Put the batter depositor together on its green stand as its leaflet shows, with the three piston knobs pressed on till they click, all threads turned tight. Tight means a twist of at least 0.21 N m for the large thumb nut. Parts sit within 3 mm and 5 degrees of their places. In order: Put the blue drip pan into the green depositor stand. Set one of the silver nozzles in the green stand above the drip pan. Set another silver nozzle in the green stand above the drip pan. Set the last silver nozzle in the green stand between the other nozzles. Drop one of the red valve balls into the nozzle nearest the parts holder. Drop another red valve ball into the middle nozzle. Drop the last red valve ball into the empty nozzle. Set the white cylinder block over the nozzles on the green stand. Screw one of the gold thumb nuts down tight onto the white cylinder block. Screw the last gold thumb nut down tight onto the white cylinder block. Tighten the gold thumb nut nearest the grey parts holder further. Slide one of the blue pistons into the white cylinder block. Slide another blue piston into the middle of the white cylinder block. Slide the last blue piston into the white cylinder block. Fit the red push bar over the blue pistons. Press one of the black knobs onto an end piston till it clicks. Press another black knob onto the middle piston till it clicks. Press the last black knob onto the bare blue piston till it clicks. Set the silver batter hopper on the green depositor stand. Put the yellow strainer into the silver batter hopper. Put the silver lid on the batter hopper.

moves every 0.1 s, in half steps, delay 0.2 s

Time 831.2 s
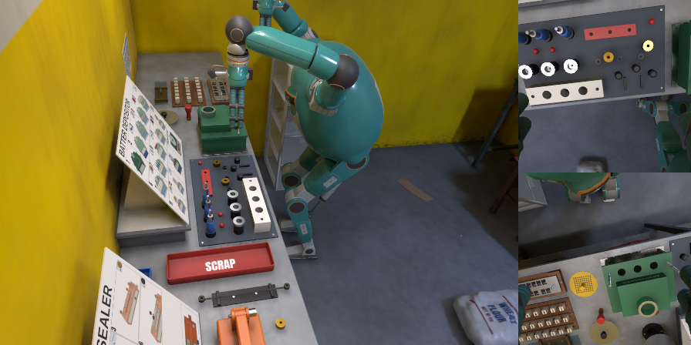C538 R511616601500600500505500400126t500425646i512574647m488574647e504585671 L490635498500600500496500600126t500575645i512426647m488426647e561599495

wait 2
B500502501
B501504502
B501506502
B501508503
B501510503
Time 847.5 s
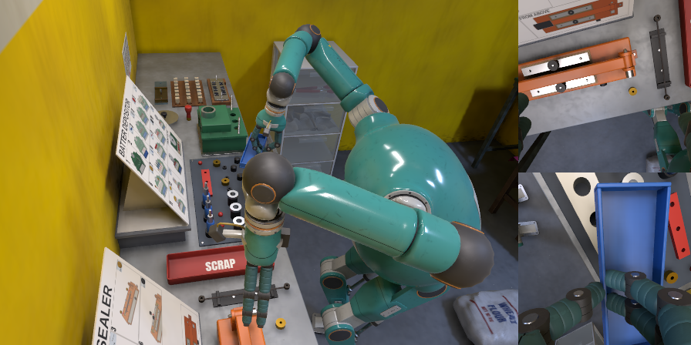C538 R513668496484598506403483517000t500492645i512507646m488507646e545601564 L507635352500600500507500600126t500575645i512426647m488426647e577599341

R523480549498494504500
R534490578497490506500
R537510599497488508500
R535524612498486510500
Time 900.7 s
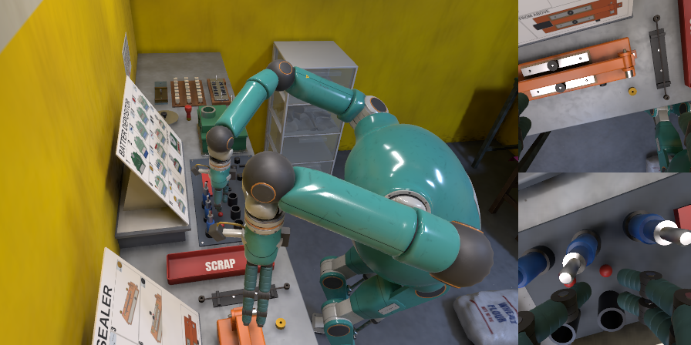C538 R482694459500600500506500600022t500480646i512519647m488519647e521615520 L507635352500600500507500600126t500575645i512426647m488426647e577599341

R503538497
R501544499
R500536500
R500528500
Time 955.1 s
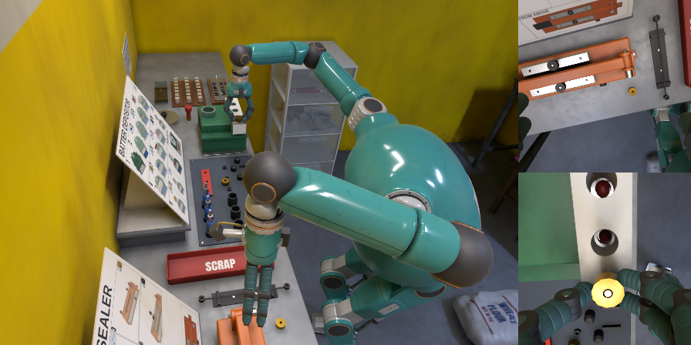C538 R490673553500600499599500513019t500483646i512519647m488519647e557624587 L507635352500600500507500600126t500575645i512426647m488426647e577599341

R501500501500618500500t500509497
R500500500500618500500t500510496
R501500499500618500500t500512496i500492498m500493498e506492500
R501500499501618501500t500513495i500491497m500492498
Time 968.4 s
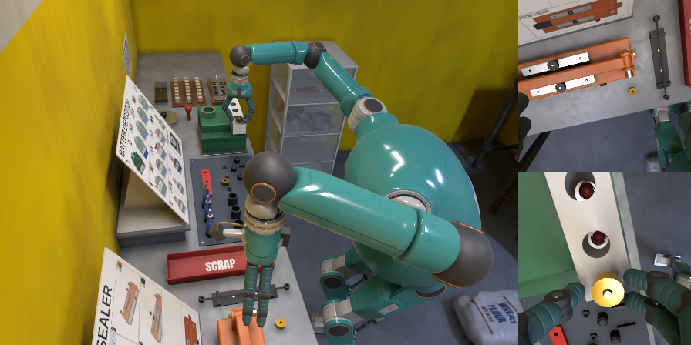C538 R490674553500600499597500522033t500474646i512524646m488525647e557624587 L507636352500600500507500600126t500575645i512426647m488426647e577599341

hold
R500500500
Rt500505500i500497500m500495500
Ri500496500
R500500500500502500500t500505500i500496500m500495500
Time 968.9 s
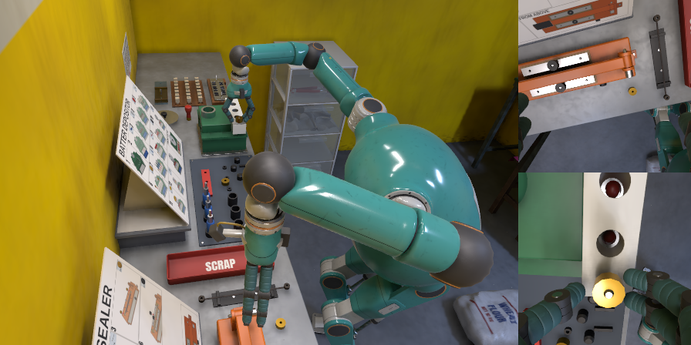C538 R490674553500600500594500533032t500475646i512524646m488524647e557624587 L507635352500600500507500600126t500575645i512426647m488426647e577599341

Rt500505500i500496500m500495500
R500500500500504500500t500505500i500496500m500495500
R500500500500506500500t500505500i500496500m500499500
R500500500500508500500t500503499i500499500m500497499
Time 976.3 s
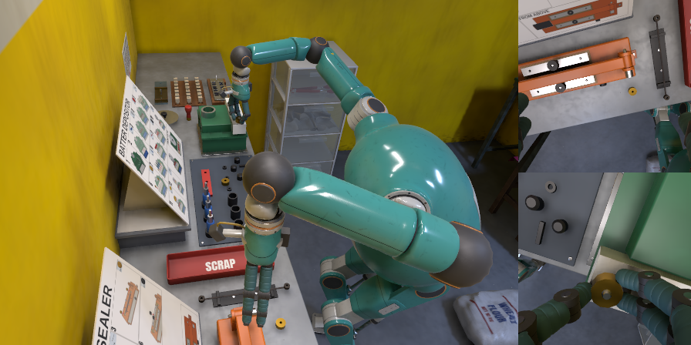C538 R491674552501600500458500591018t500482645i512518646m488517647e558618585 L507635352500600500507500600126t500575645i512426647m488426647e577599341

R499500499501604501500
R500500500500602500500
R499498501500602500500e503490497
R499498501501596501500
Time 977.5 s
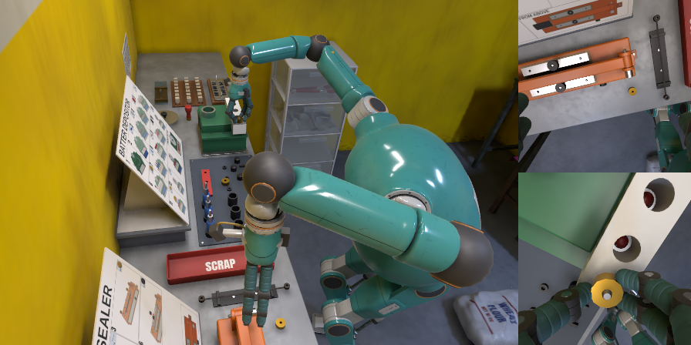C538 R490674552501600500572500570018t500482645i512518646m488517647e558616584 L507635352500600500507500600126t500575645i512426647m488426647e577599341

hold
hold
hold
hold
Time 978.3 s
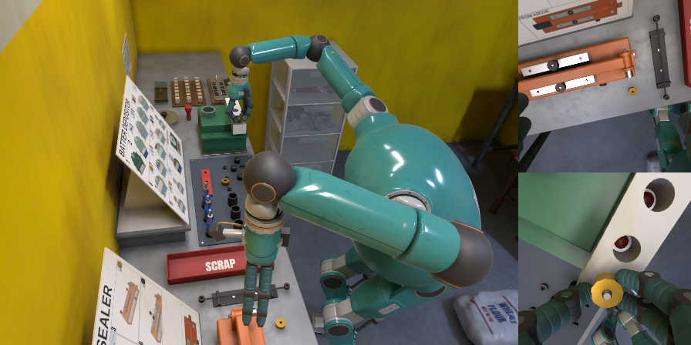C538 R490674553501600500572499570019t500482645i512518646m488517647e558616584 L507635352500600500507500600126t500575645i512426647m488426647e577599341

Rt500497500i500503500m500503500
Rt500496500i500504500m500504500
Rt500495500i500506500m500507500
Rt500496500i500504500m500505500
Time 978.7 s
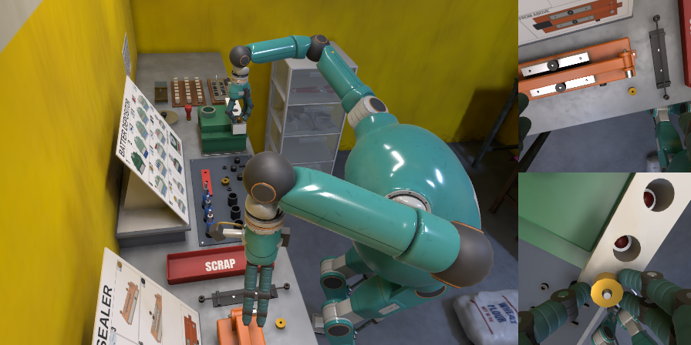C538 R490674552501600500572500570025t500478645i512521647m488520647e558616584 L507635352500600500507500600126t500575645i512426647m488426647e577599341

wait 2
Rt500499500
hold
R500496500
R500478500
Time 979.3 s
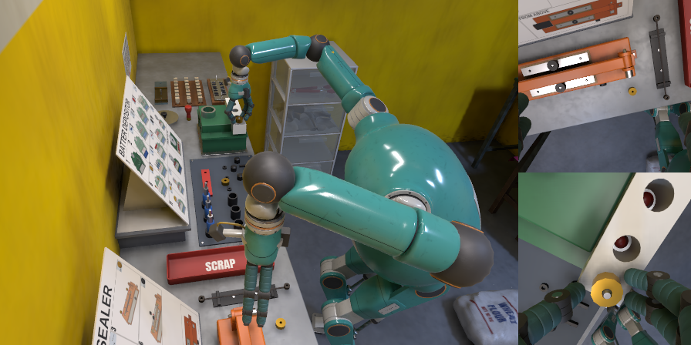C538 R490674552501600500572500570034t500474645i512525647m488525647e558616584 L507635352500600500507500600126t500575645i512426647m488426647e577599341

R500458497500498500500
R498450486500488500500
R495454472500476500500
R492480456500458500500
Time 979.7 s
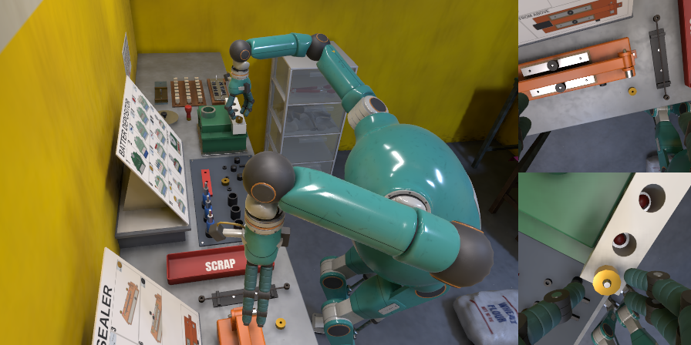C538 R490666551501600500569500572034t500474645i512525647m488525647e558614583 L507635352500600500507500600126t500575645i512426647m488426647e577599341

R491508446500442500500e475492479
R492520444499436499500
R494520449497434500500
R492522453499434501500
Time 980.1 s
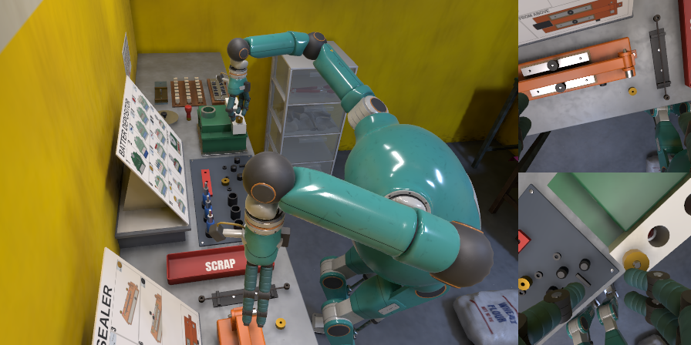C538 R489666541501600500536500593034t500474645i512525647m488525647e553613579 L507636352500600500507500600126t500575645i512426647m488426647e577599341

R492522456499434501500
R493522457500434500500
R493522460500434500500e478502482
R493522460499434501500
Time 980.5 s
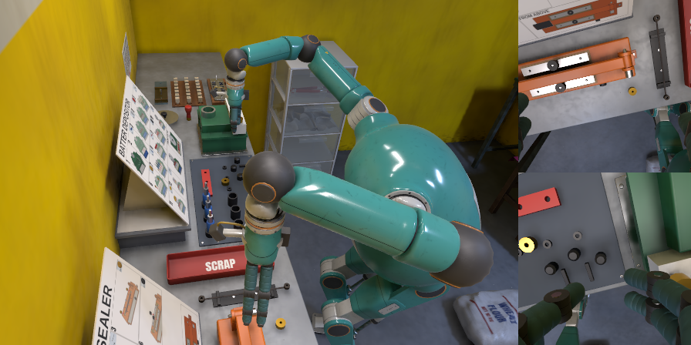C538 R487670531501600500487500599034t500474645i512525647m488525647e547615576 L507635352500600500507500600126t500575645i512426647m488426647e577599341

R494522462497434500500
R494522462499436499500
R494522462500436500500
R494524462500434500500
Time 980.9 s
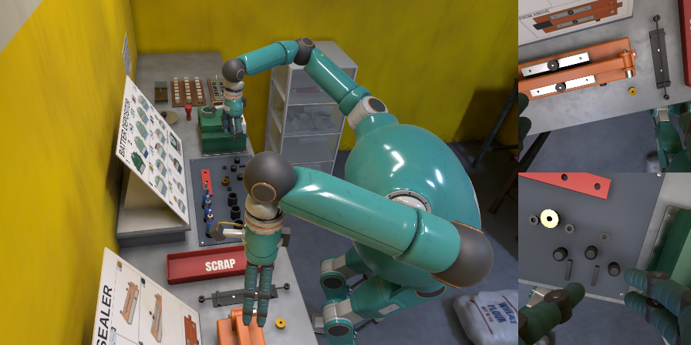C538 R486675522501600499441501581034t500474645i512525647m488525647e542616572 L507635352500600500507500600126t500575645i512426647m488426647e577599341

R494522462500434500500e477512481
R493524460500434500500e477510478
R492524459499434501500e475512476
R492528459500434500500e475516476
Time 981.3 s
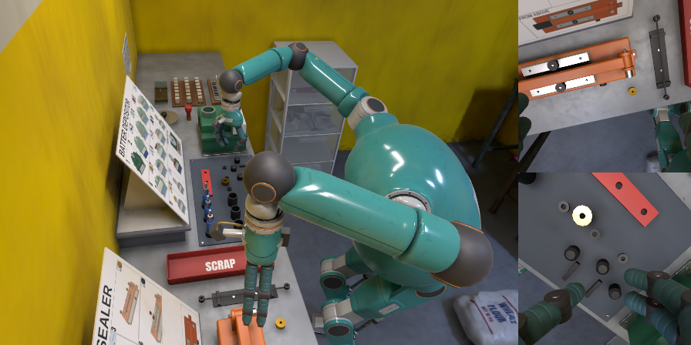C538 R485680514501600500410501543034t500474645i512525647m488525647e537619567 L507635352500600500507500600126t500575645i512426647m488426647e577599341

R493530457500436500500e475518476
R495534456499438499500e476516474
R493534457500440500500
R496536466500450500500
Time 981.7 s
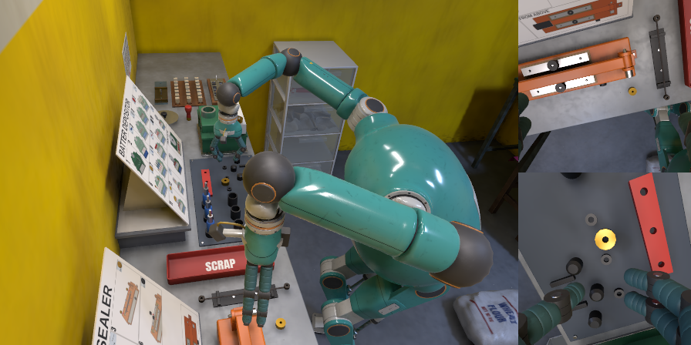C538 R484687504501600500400501496034t500474645i512525647m488525647e531623562 L507635352500600500507500600126t500575645i512426647m488426647e577599341

R497530476499464501500
R498518489499482501500
R499506496500494500500
hold
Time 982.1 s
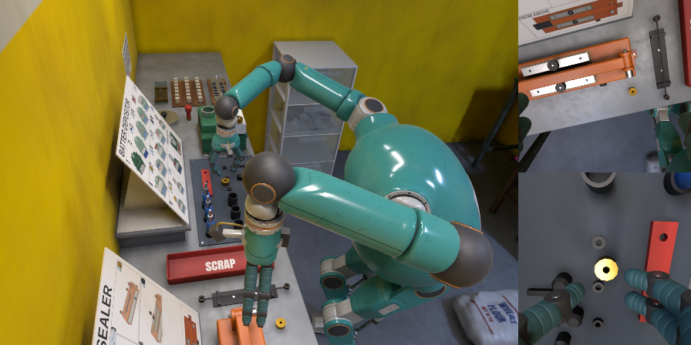C538 R483693499500600500405500469034t500474645i512525647m488525647e528626558 L507635352500600500507500600126t500575645i512426647m488426647e577599341

hold
R501520501
R503538503
R501544501
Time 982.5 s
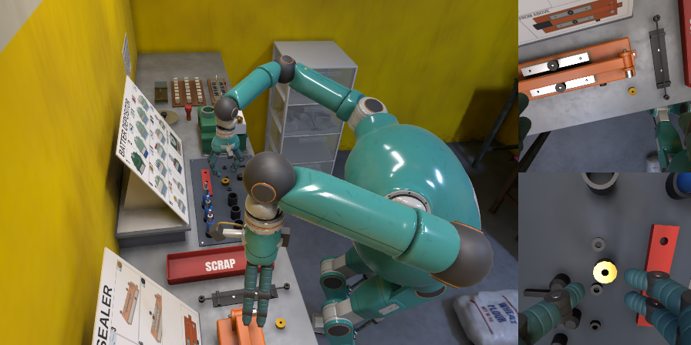C538 R483695499500600500405500468034t500474645i512525647m488525647e528627558 L507635352500600500507500600126t500575645i512426647m488426647e577599341

R500538500
R500530500
R500522500
R500514500
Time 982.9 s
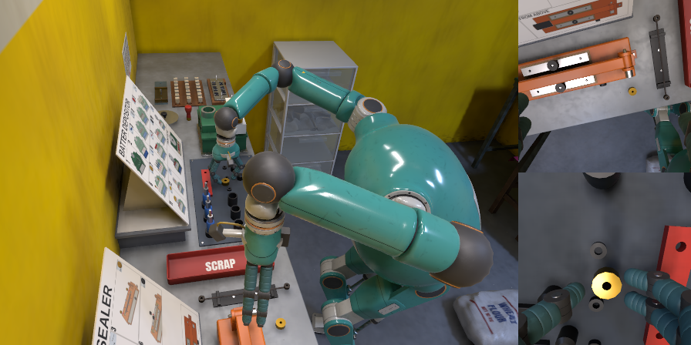C538 R483703499500600500405500468034t500474645i512525647m488525647e527631558 L507635352500600500507500600126t500575645i512426647m488426647e577599341

hold
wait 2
Rt500505500i500495500m500494500
hold
Rt500505500i500495500m500494500
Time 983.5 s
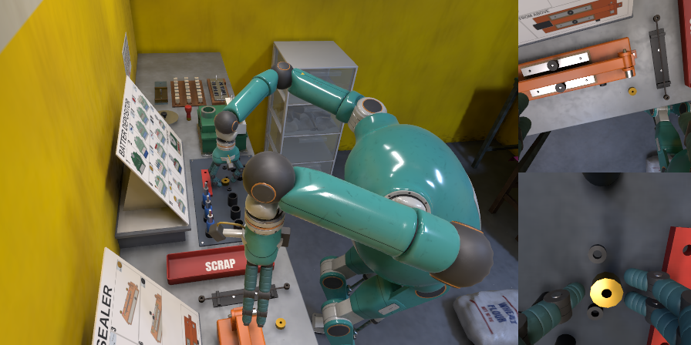C538 R483705499500600500405500468034t500474645i512525647m488525647e527632558 L507635352500600500507500600126t500575645i512426647m488426647e577599341

Rt500505500i500495500m500494500
Rt500505500i500495500m500494500
Rt500505500i500498500m500494500
Rt500502499i500498499m500498499
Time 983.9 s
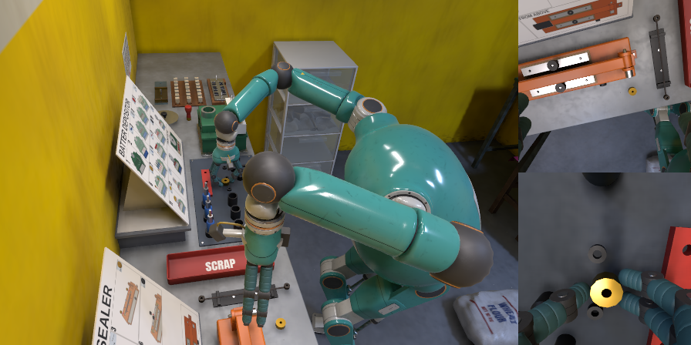C538 R483705499500600500405500468021t500480646i512519647m488517647e527632558 L507635352500600500507500600126t500575645i512426647m488426647e577599341

Rt500506498i500495498m500495498
Rt500508497i500493498m500494497
hold
Rt500508497i500493498m500494498
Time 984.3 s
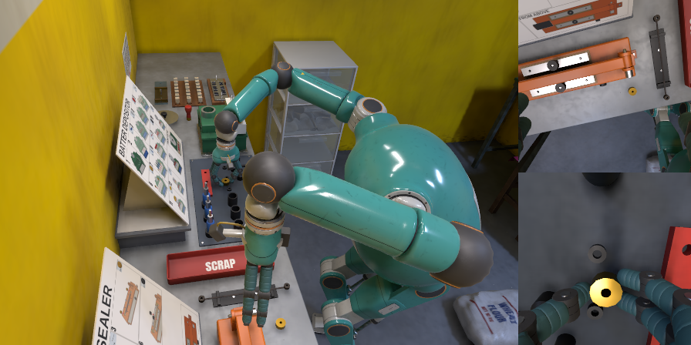C538 R483705499500600500405500468020t500481646i512519647m488516647e527632558 L507635352500600500507500600126t500575645i512426647m488426647e577599341

hold
hold
R500482500
R501464501
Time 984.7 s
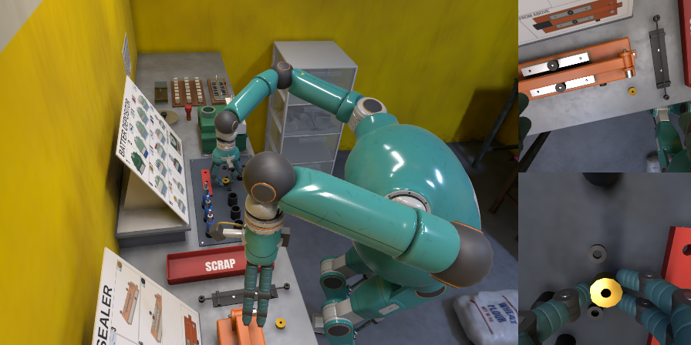C538 R483705499500600500405500468019t500481645i512518647m488516647e527632558 L507635352500600500507500600126t500575645i512426647m488426647e577599341

R500448508500494500500e508472506
R499442520500484500500e516466512
R498436545500468500500
R500438574499450499500t500509497i500492498m500493498
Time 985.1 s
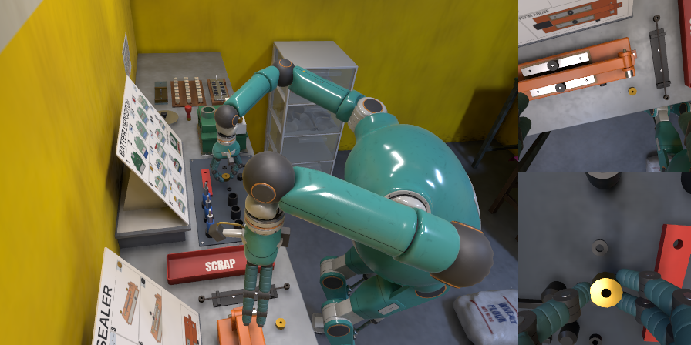C538 R483696500500600500406500465019t500481645i512518647m488516647e529627560 L507635352500600500507500600126t500575645i512426647m488426647e577599341

R498440586499440499500t500510496i500492497m500492497
R499448591500434500500t500511496i500491497m500491497
R499456588500432500500
R498460586500432500500
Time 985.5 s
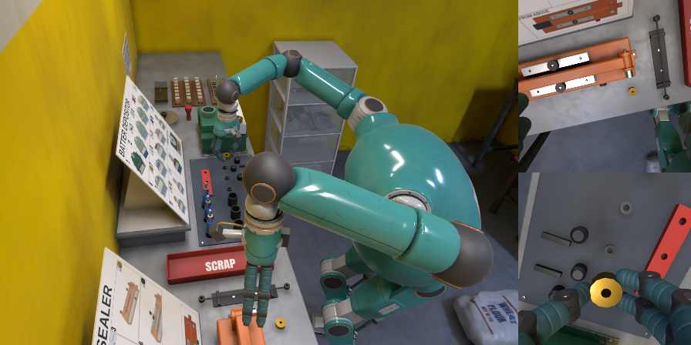C538 R483683516500600500426500433018t500482645i512518647m488516647e537624570 L507635352500600500507500600126t500575645i512426647m488426647e577599341

R497464582501432499500m500492497
R498466581501432499500e530492524
R498468578501432499500e527494521
R498468578500432500500e527496521
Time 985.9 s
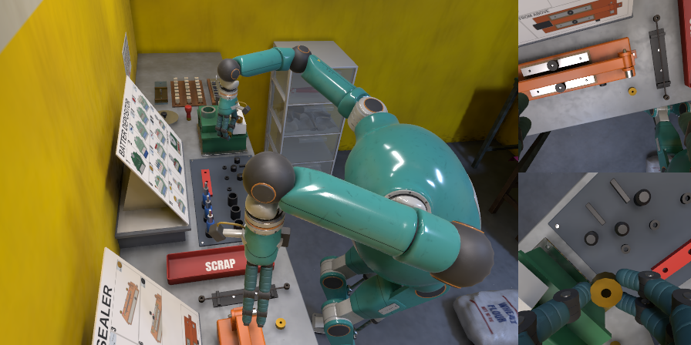C538 R482675534500600500468500405018t500482645i512518647m488516647e545623577 L507635352500600500507500600126t500575645i512426647m488426647e577599341

R500470579499432499500e525496518
R500472579500432497500
R498472581501432499500
R498470583500432500500
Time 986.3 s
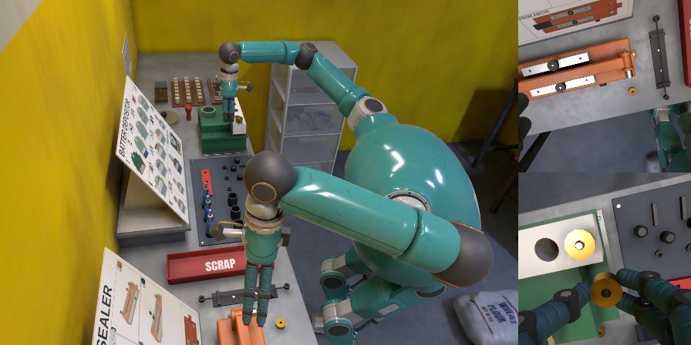C538 R481668552501600499518499402018t500482645i512518647m488516647e550623581 L507635352500600500507500600126t500575645i512426647m488426647e577599341

R499472588500432500500
R499474591500432500500
R499476593500434500500
R498478592500438500500e499492496
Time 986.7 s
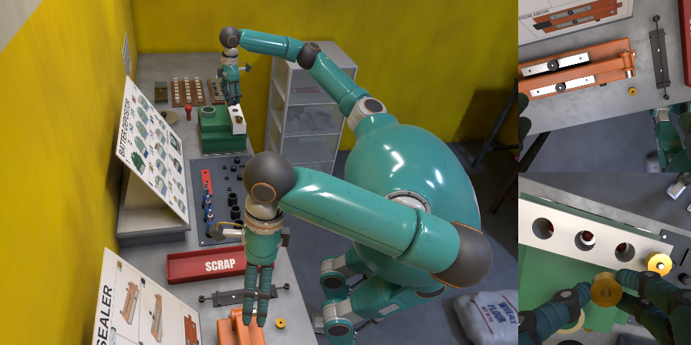C538 R481662570501600499564499423018t500482645i512518647m488516647e552623583 L507635352500600500507500600126t500575645i512426647m488426647e577599341

R498486583501450501500
R499492569501462501500
R499508550501472499500
R499514531501480499500
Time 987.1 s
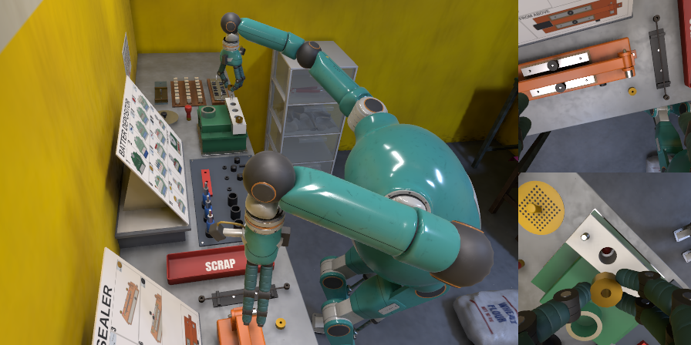C538 R480658589500600499589499455018t500482645i512518647m488516647e551622582 L507635352500600500507500600126t500575645i512426647m488426647e577599341

R499512517501488501500
R500504506501496501500
R500500500
hold
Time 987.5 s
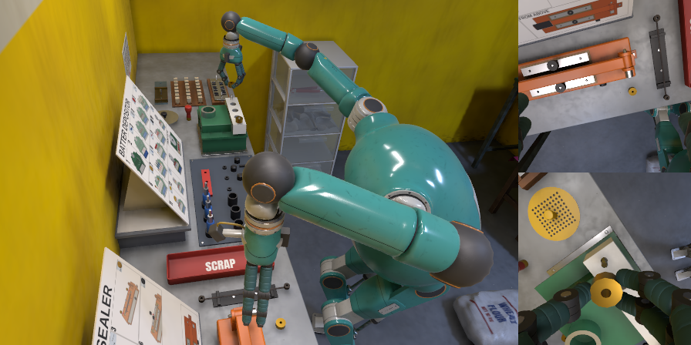C538 R480660596500600500594500467018t500482645i512518647m488516647e550623582 L507636352500600500507500600126t500575645i512426647m488426647e577599341

hold
hold
R501500501
R500504503
R501506504
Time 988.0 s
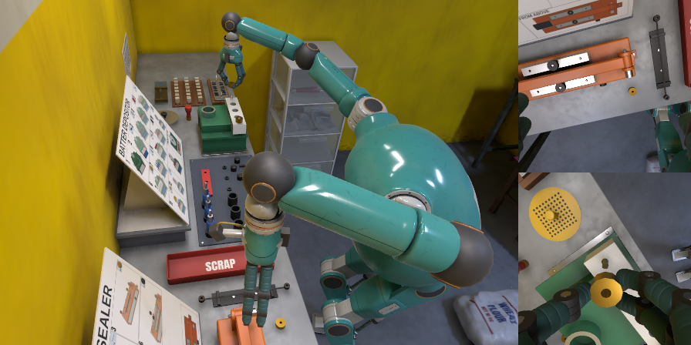C538 R480660595500600500594500467018t500482645i512518647m488516647e550623582 L507635352500600500507500600126t500575645i512426647m488426647e577599341

R501506504
R501506504
R500508503
R500510500
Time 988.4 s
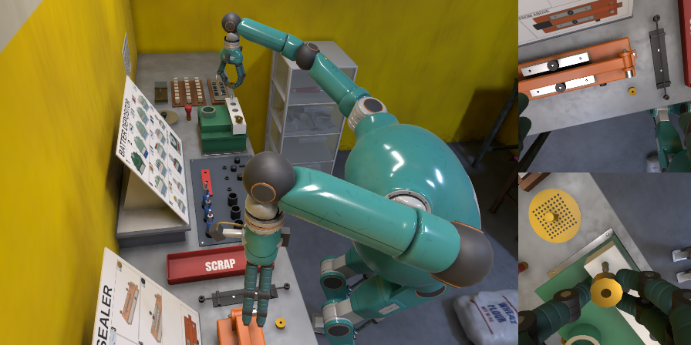C538 R480662597500600500594500467018t500482645i512518647m488516647e551624583 L507635352500600500507500600126t500575645i512426647m488426647e577599341

R500510500
R500510500
R500512500
R500510500
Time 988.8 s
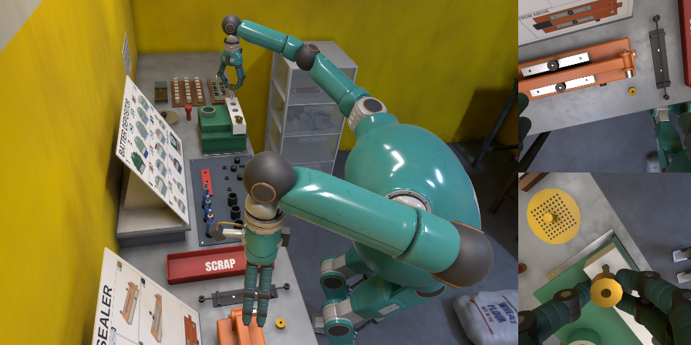C538 R480664597500600500594500467018t500482645i512518647m488516647e551625583 L507635352500600500507500600126t500575645i512426647m488426647e577599341

R500510500
R500510500
R501510501
R501510501
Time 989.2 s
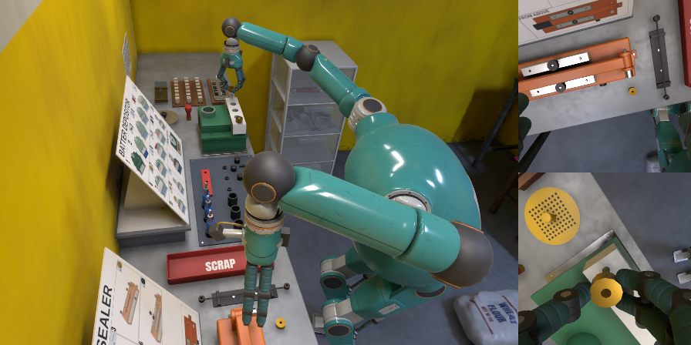C538 R480666596500600500594500467018t500482645i512518647m488516647e551626584 L507635352500600500507500600126t500575645i512426647m488426647e577599341

R500510500
R499510499
R500510500
R500510500
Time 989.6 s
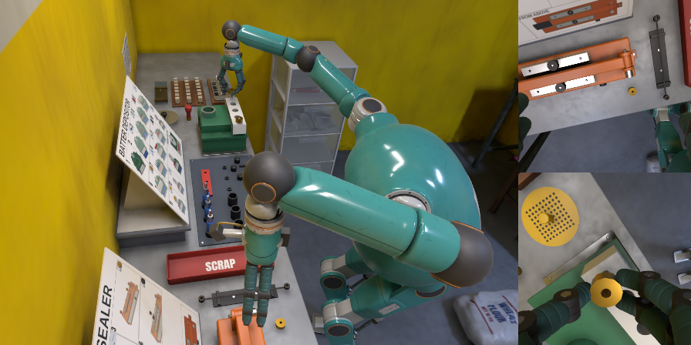C538 R480669597500600500594500467018t500482645i512518647m488516647e552627584 L507635352500600500507500600126t500575645i512426647m488426647e577599341

R500500500
hold
hold
hold
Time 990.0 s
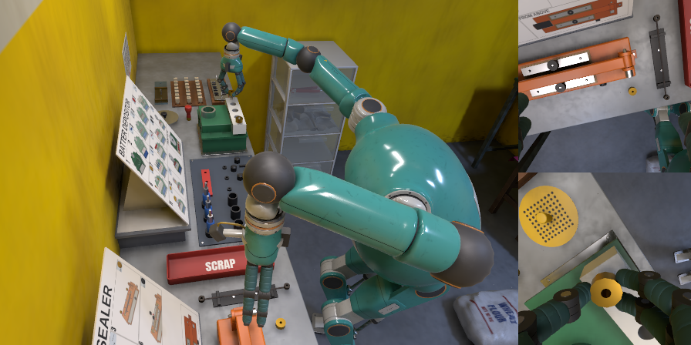C538 R480669597500600500594500467018t500482645i512518647m488516647e552627585 L507635352500600500507500600126t500575645i512426647m488426647e577599341

hold
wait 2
R500500500
R500504500
R500508500
